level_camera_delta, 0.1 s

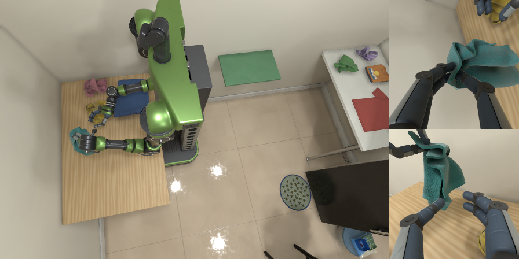R -548 1329 429, -74 25 -63, -65 0 76, 34, tips 0 -26 146, 12 24 147, -12 24 146. L -589 1234 311, -75 50 43, 43 87 -25, 0, tips 0 7 146, 12 -5 147, -12 -8 148. Base. Camera 1524, 8 95 29, 100 -9 0

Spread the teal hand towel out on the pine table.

R497504494500500500501t500500500i500500500m500500500 L500500500t500467478i500526485m500529483 B500500500
